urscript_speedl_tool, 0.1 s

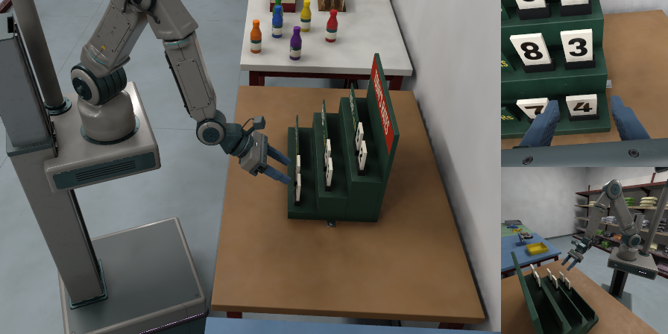R 90 877 940, 81 58 -5, -5 -1 -100, 60. Base. Camera 1017, 0 68 73, 100 0 0

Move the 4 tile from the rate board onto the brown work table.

speedl(in_tool([-0.013, -0.004, 0.035, 0.02, -0.02, 0.03]), a=5)
rq_move(116)
set_base([0.000, 0.000, 0.00])
